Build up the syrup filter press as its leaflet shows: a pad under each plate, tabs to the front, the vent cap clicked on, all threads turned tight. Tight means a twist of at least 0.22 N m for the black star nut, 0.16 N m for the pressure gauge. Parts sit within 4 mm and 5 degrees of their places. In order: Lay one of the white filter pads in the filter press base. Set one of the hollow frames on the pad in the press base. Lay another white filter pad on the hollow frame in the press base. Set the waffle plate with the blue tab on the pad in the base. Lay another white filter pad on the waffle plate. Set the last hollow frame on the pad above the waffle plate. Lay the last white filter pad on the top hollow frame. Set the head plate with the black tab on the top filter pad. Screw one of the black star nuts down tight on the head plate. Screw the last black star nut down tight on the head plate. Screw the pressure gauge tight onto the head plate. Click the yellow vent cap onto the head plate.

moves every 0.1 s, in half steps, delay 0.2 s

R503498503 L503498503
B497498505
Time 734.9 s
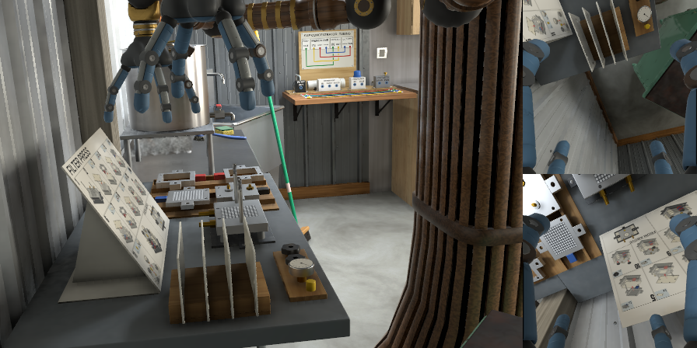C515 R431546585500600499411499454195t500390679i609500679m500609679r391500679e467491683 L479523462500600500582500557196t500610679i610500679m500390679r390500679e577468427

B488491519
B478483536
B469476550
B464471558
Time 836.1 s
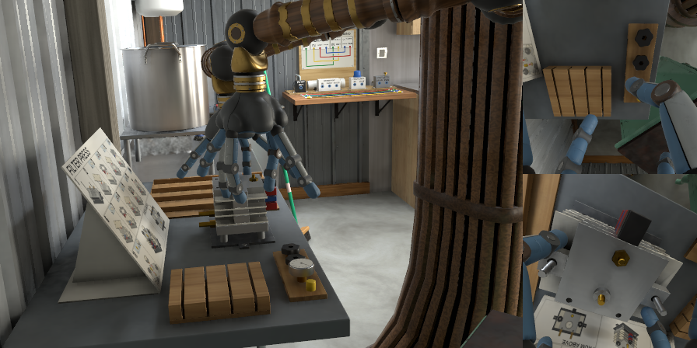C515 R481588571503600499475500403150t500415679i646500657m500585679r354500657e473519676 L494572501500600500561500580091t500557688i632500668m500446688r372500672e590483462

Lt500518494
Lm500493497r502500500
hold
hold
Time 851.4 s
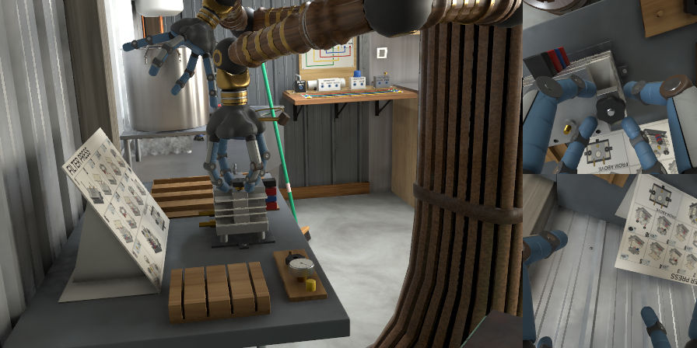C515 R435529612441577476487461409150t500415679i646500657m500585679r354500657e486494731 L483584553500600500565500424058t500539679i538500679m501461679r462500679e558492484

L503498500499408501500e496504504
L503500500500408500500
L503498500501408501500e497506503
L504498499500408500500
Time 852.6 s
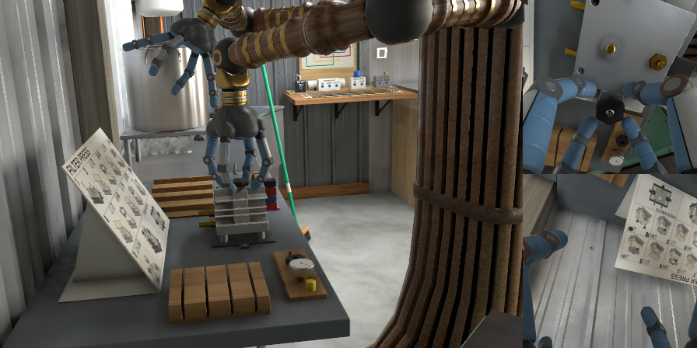C515 R435529612441577476487461409150t500415679i646500657m500585679r354500657e486494731 L483584553501600500528500596058t500539679i538500679m501461679r462500679e558495483

L504500499500414500500t500489500i488500500m500512500r511500500e499508504
L501500499500448500500t500494500i495500500m500505500r505500500
L503498500499484501500t500496498i493500497m500507497r507500497
Lt500491496i486500494m500514494r514500494
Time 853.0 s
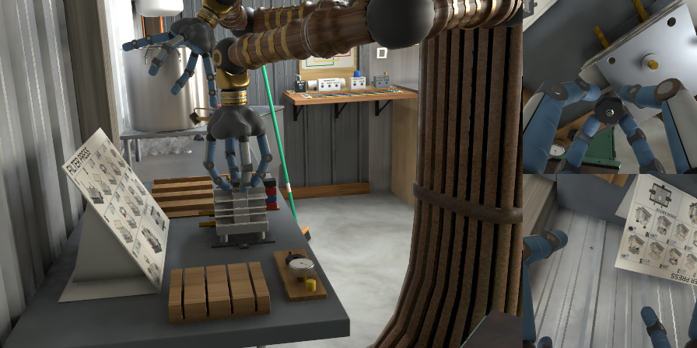C515 R435529612441577476487461409150t500415679i646500657m500585679r354500657e486493731 L483583553500600500464500593041t500530679i530500679m500470679r469500679e559497483

Lt500486493i479500489m500521489r521500489
L503498500500504500500t500484493i475500487m500525487r524500488
L503496500500516500500t500478487i466500478m500535478r534500479
L503496500500534500500t500477487i465499477m500536477r535500478
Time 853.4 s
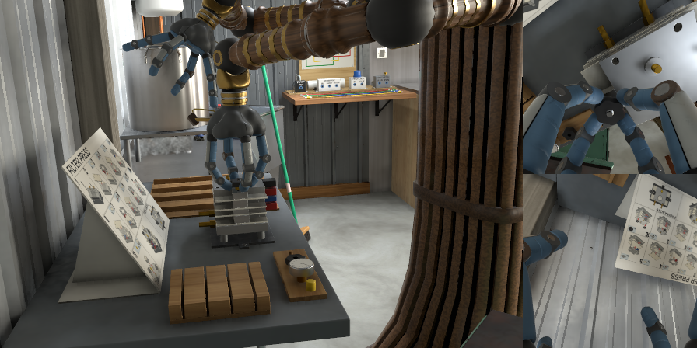C515 R435529612441577476487461409150t500415679i646500657m500585679r354500657e486493731 L483584553500600499461501592034t500526677i526501678m500473678r473500677e559496483

L503496500501558501500i465499477e499498501
L503496500501580501500
L503496500500590500500e496494504
L501496499500592500500i465498477
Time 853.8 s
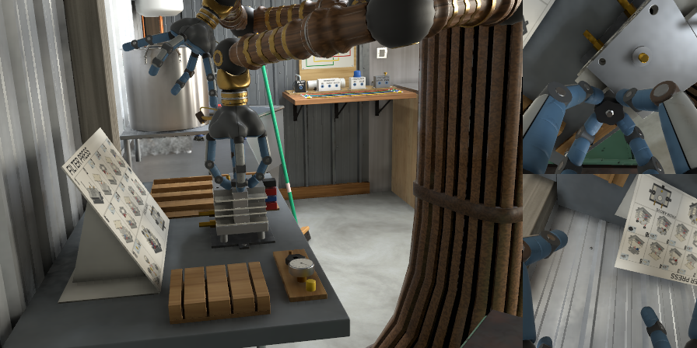C515 R435529612441577476487461409150t500415679i646500657m500585679r354500657e486493731 L483584553500600500495500600032t500525677i526501677m500474677r474500677e559496483

L501496499500590500500e493492504
L501496499500590500500
L501496499500592500500e497496503
L501496499500592500500
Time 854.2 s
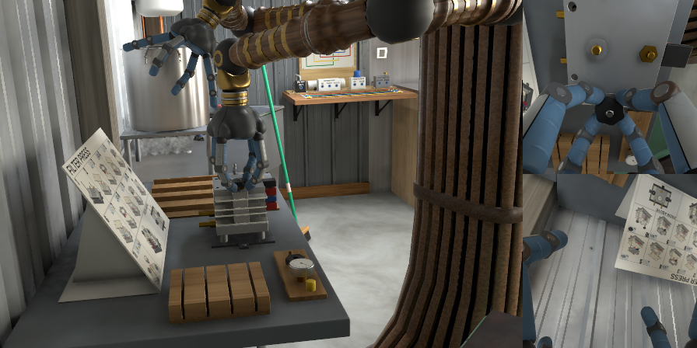C515 R436529612441577476487461409150t500415679i646500657m500585679r354500657e486493731 L484584553500600500561500579032t500525677i525501677m500474677r474500677e559494483

L501496499500590500500e496494504
L501496499500590500500
L500496500500590500500e497494503
L500496500500590500500
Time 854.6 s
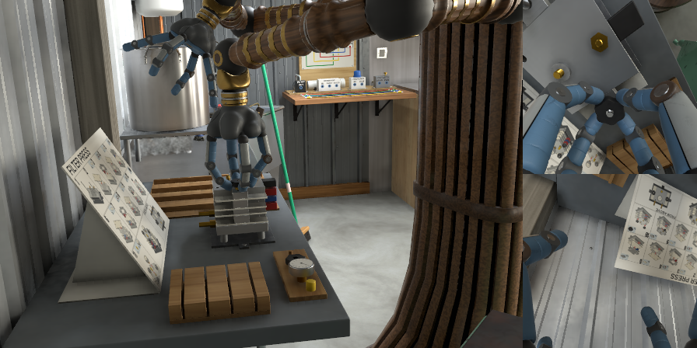C515 R436529612441577476487461409150t500415679i646500657m500585679r354500657e486493731 L484584553501600500598500521032t500525677i525501677m500474677r474500677e558493483

L500496500501592501500e494494503
L501494501501592501500
L501494501500590500500e499496501
L500496500500590500500
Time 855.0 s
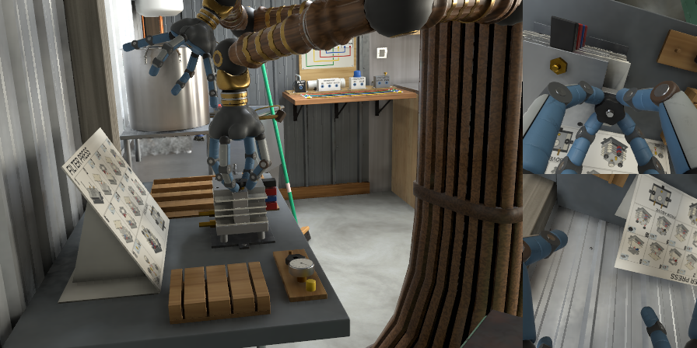C515 R436529612441577476487461409150t500415679i646500657m500585679r354500657e486493731 L484584553500600500588500452032t500525677i525501677m500474677r474500677e558492484

L501496501501590501500e499496501
L501494501501592501500t500476486i465497477m500534478r534499478
L501494501500592500500e497500503
L501494501500590500500e497498503
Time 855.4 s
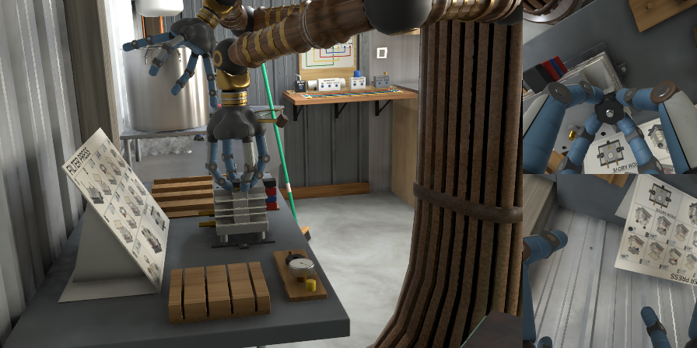C515 R436529612441577476487461409150t500415679i646500657m500585679r354500657e486493731 L484584553500600500536500407032t500525677i526501677m500474677r474500677e558491484

L501494501501590501500e499496501
L501494501501592501500
L501494501500592500500e497500503
L501494501500590500500e497496503
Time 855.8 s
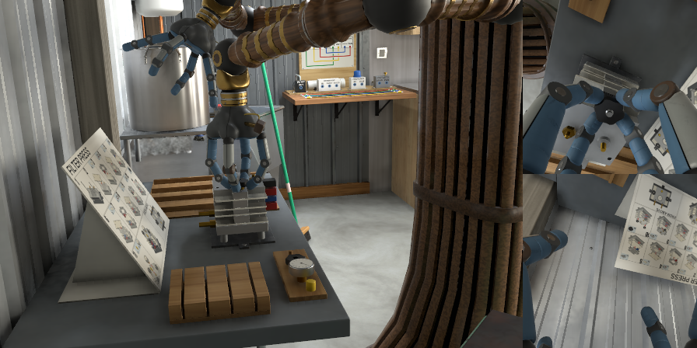C515 R435529612441577476487461409150t500415679i646500657m500585679r354500657e486493731 L483584553501600500467500406032t500525677i526501677m501474677r475499677e558490484

L501494501501590501500
L503494503501592501500e500500500
L504494501500592500500t500477486i464497476m498535477r534501478
L503494500500590500500e494494503
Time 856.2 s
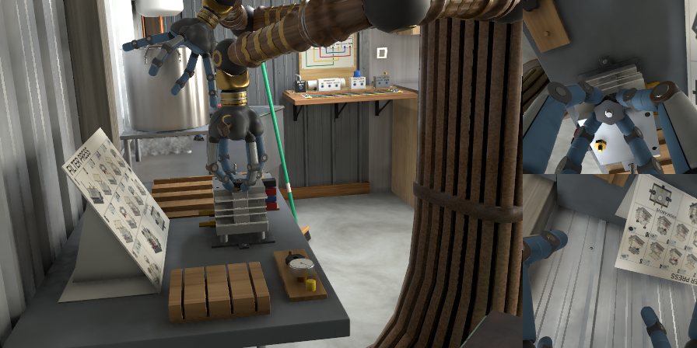C515 R435529612441577476487461409150t500415679i646500657m500585679r354500657e486493732 L483584553500600500413500450032t500525677i526501677m501474677r475499677e558490484

L503494500501590501500
L504494501501590501500e496500504
L503494500500590500500
L503494500500570500500t500488493i481498490m499519490r518501490
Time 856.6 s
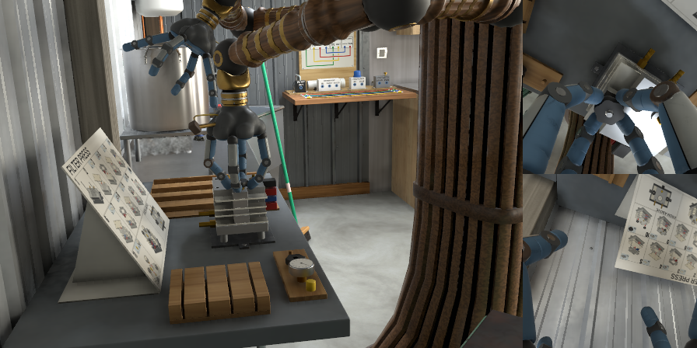C515 R435529612441577476487461409150t500415679i646500657m500585679r354500657e486494731 L483584553500600500402500518032t500525677i526500677m501474677r475499677e558489484

Lt500501500i500500501m500501500r501500500
L503494500500502500500i501500500m500499500r499500500
L503498500500492500500t500501500i501500500m500499500r499500500
L503500500500472500500t500501500i501500499m500499499r499500499e497500503
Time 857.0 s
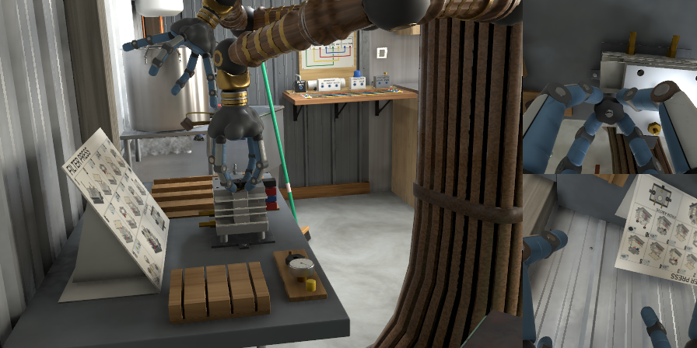C515 R435529612441577476487461409150t500415679i646500657m500585679r354500657e486493731 L483584553500600500416500554035t500526677i527501679m500472678r473499678e558489484

L504500499500438500500t500503499i502500499m500499499r498500499
L504498499500414500500t500510501i510499500m500492500r491500501e499504501
L503498500500408500500m499491500r491501501
L503498500500408500500t500508502m499493501r492501502e497504503
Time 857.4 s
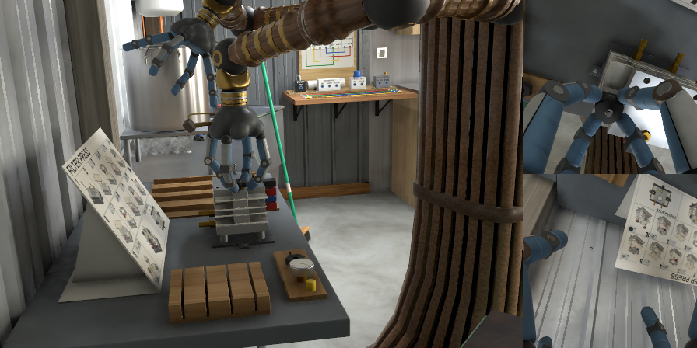C515 R435529612441577476487461409150t500415679i646500657m500585679r354500657e486493731 L483584553500600500403500524039t500529677i529501678m501470678r471499677e557489484

L504500499500408500500
L504500499500408500500m500498501e499504501
L503500500499408501500r499500500
L503498500499408501500r499500500e497504503
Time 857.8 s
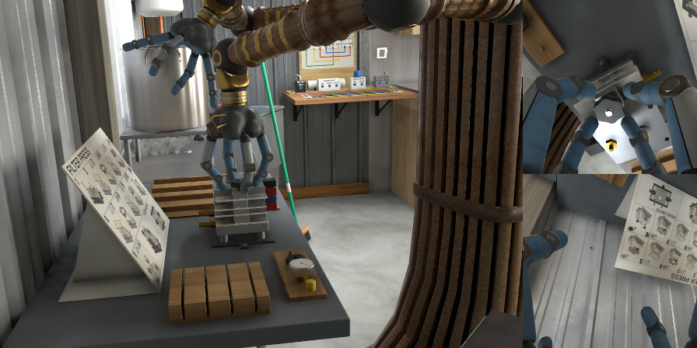C515 R435529612441577476487461409150t500415679i646500657m500585679r354500657e486493731 L483584553501600500411501454056t500538679i538500678m500462679r462500679e558489484

L503498500500408500500
L503498497500408500500e497506503
L503498497500408500500
L503498500500408500500e497504503
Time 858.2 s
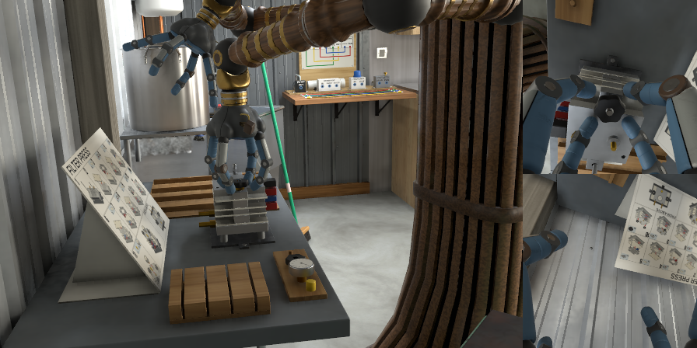C515 R435529612441577476487461409150t500415679i646500657m500585679r354500657e486493731 L483584554500600500464500407058t500538679i539500678m500461679r462500679e558490484

L503500500500408500500
L503498500500408500500e497508503
L504498499500408500500
L504498499499408501500e497504503
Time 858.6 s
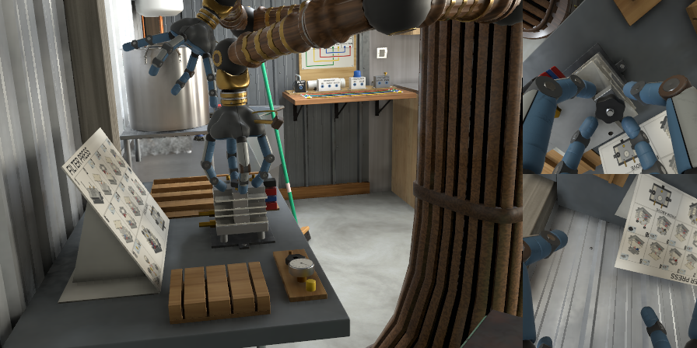C515 R435529612441577476487461409150t500415679i646500657m500585679r354500657e486493731 L483584553500600500534500406058t500538679i539500678m500461679r462500679e558491484

L503498500500408500500
L503498500500410500500e497506503
L503498497500410500500
L503498500501408501500e500506500
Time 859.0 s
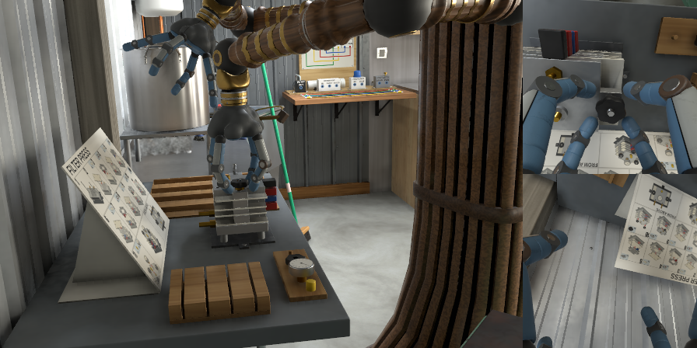C515 R436529612441577476487461409150t500415679i646500657m500585679r354500657e486493731 L483584553501600500587499451058t500538679i539500678m500461679r462500679e558492484

L503498500501408501500
L504498499500408500500
L504498499500408500500e496508504
L503500500500408500500
